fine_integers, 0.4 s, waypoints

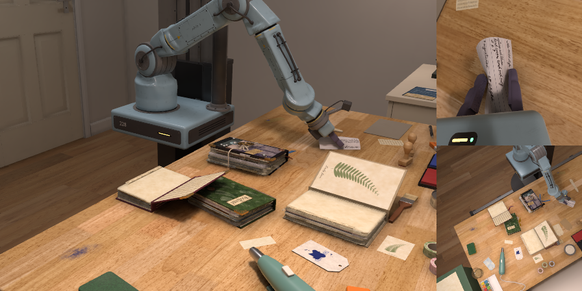R -12 649 21, -40 59 -71, 83 56 0, 39. Base. Camera 1320 1036 517, -80 -49 -36, -53 85 2
-1160,64867,2082,-11316,-21223,-4672,3926,0,0,0

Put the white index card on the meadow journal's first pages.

-875,64983,8196,-11303,-21232,-4690,3908,-1,1,0
